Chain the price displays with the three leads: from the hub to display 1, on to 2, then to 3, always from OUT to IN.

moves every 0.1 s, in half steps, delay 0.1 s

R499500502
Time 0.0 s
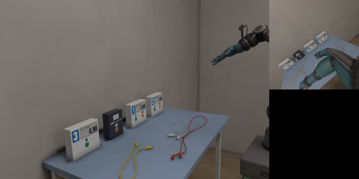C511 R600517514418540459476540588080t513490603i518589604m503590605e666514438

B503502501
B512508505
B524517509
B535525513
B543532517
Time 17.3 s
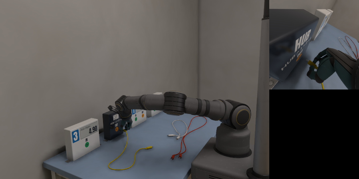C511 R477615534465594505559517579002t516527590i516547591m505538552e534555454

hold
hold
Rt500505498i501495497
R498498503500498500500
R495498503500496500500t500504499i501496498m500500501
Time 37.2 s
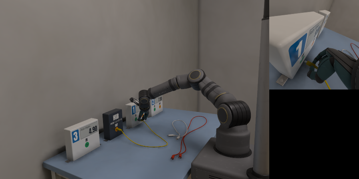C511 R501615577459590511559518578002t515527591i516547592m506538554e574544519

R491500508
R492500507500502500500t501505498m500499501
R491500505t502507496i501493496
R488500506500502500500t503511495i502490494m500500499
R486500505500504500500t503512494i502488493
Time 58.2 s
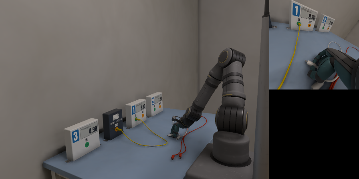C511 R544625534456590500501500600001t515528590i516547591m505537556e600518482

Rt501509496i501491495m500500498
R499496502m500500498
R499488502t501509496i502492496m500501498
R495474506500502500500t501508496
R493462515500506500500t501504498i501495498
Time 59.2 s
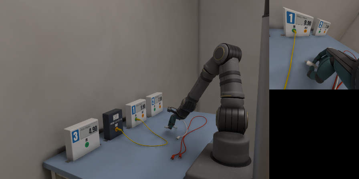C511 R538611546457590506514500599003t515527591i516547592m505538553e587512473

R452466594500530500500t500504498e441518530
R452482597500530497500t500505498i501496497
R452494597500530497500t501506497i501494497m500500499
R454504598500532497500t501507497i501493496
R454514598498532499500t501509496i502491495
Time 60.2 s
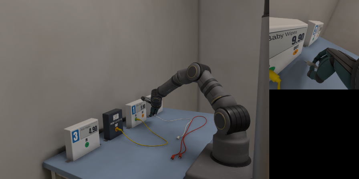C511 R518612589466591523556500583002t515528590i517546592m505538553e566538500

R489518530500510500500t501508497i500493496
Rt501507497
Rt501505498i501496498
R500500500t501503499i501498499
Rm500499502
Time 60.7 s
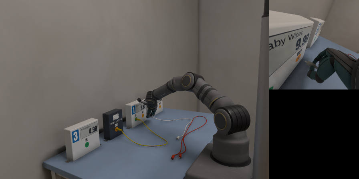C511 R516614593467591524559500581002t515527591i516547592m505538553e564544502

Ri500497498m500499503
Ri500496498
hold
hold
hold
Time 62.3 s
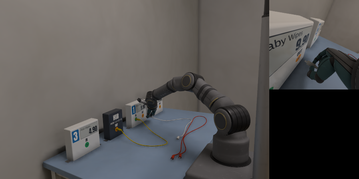C511 R516614593467591524559500581002t515527591i516547592m505537555e563545502

R481500511i500496498
R484498510m500500501
R488500509i501496498
R489498507
R489500507
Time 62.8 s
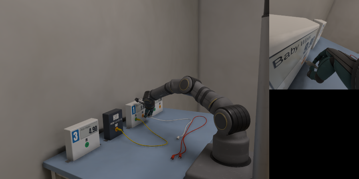C511 R512615596467591524559500581002t515527591i516547592m505537555e561550503

R491498505i501495497
R491500505500502500500t501507497i501493496
R488500506t502511495i502490493m500500499
R486502505500504500500t503514494i503488492m500501498
R485502503500506500500t503515493i503486491
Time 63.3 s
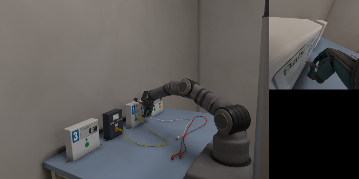C511 R511614597468591524560500580001t514528590i516546591m505537555e559553504

R482502504t504517491i503485490
R482500504502504501500t505518490i504484489m500500499
R482502504500504500500
R482500504500506500500i504483489
R480502502
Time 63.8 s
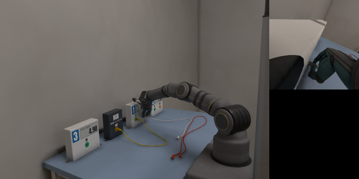C511 R509614597469591526564500577001t513529590i516547591m505538553e556557504

Rt504517491
R483502502
hold
hold
hold
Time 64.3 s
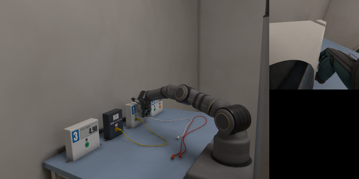C511 R509614598469591526565500576000t510529589i515547592m505538553e555559503

R492502501
R497502500t505512494i503486492
R500502500t502504498i501495497
R497502500500500500500t500499500i500501500
hold
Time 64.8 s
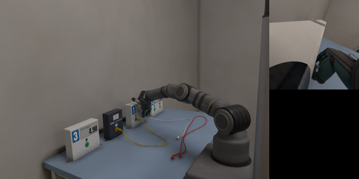C511 R509614597469591526565500576001t510528589i515548592m505538553e556557504

Rt500498500i500502500
Rt500498500i500502500
R500500500t500494501i499507499m500500501
Rt502492502i499510499m500499505
Rt503495501i499508500m500500505
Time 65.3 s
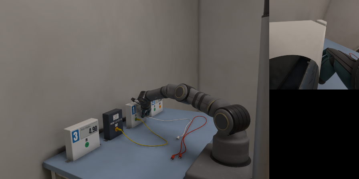C511 R508615598469591526565500576013t511521590i514557591m505537556e556558503

Rt503498500i499503500m500500505
Rm500500505
R500494500t502501500i500499500
R501490498
R505482497500498503500
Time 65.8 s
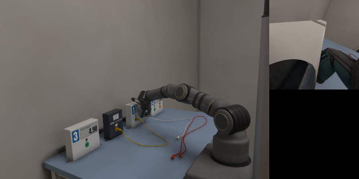C511 R508614598469591526565500576014t514521590i514558591m505537561e556557503

R511476493503496505500m500500501
R520470488509494512500
R528470481515490517500
R534470479517488521500
R536474477516488522500
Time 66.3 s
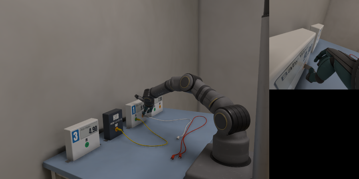C511 R513607594457584533559499580013t514521590i514558591m505537562e564541501

R530482481512490520500
R520490485507492513500
R511496493
hold
R500500500500500500500
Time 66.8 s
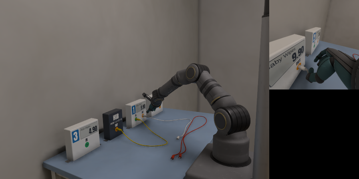C511 R517605592449579534556500583013t514521590i514558591m505537562e568533497

hold
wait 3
R504500495502496501500
R509500489502492504500
R516502480505484507500
R523504470505478509500
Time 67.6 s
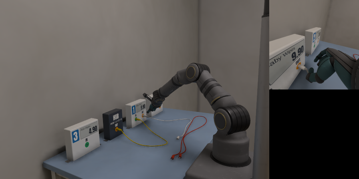C511 R518605590446577533552500586013t514521590i514558591m505537562e569531495

R531510461504472511500
R534512456503468512500
R533510452502464514500
R532502449503460515500
R533496447505458514500
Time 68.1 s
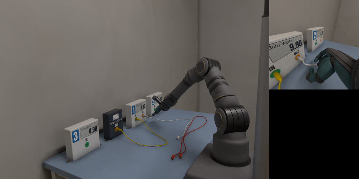C511 R524607581433571521532501595013t514521590i514558591m505537562e589528496

R536494447505456514500
R538494448503456510500
R538494448502456507500
R536494447502456504500
R537496446502456501500
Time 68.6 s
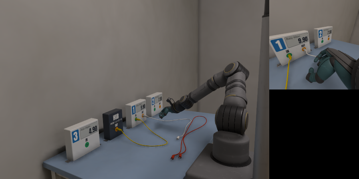C511 R532607567425566498498501600013t514521590i514558591m505537562e619538494

R536496447502456497500
R536498447502456494500
R533498447505456491500
R532500449504458488500
R529502449507460485500
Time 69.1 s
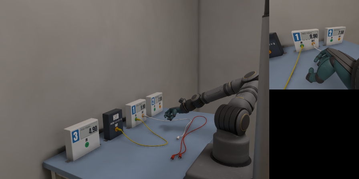C511 R541606553433570475464499593013t514521590i514558591m505537562e632546487

R527506450508460483500
R527510450511462483500
R528512451512462481500
R527514450514464483500
R525518451515464481500
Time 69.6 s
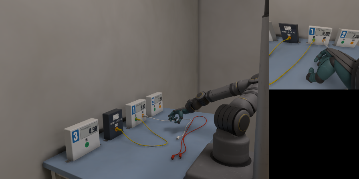C511 R548609541453580463437499578013t514521590i514558591m505537562e636546483

R523520454515466484500
R521520460515470484500
R516516470511476489500
R510510477507484491500
R505506487504490495500
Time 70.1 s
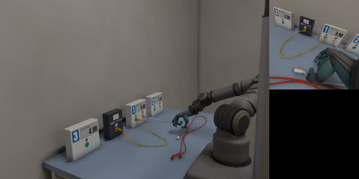C511 R554613531472589464420500560013t514521590i514558591m505537562e637545479

hold
hold
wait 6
R497500500
R496500502
hold
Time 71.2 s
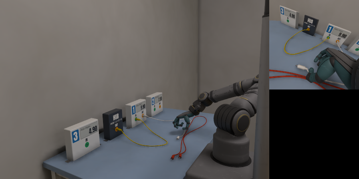C511 R555614531474590464419500559013t514521590i514558591m505537562e637544479

R499500502
hold
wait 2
R495506496501494498500t500501500i500498500
R489514491501488498500t500505498i501495498m500500498
R481526482501478498500t500501500i500498500m500499500
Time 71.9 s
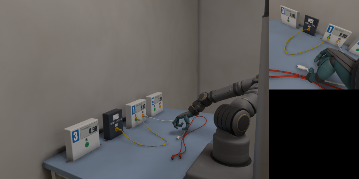C511 R554615530476590463416500555009t514524590i515555591m505537561e637545480

R476534476500472500500t501505498i501495498m500500499
R477540477500472500500t500499501i500501501m500500501
R482538484500478500500
R491532493
R495524496
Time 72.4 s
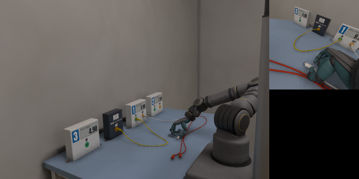C511 R550623526483590460408500540009t514524590i515555591m505537562e635551487

R498516499t500499500
R499510502
R499504502
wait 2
Rt500505500i500496500
hold
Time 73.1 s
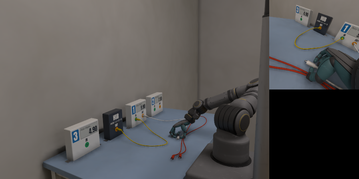C511 R550625526483590460408500540010t515523590i515555591m505537562e635552487

Ri500496500
Ri500496500
Ri500496500
Rt499502500
Rt499500500i500499500
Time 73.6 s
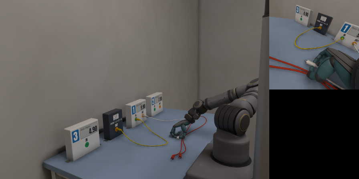C511 R550625526483590460408500540003t516527590i515549591m505537562e635552487

Rt500505497i501494497m500500499
Rt501512494i503488493m500500497
Rt502518491i504484490
Rm500500497
Ri503485491m500500497
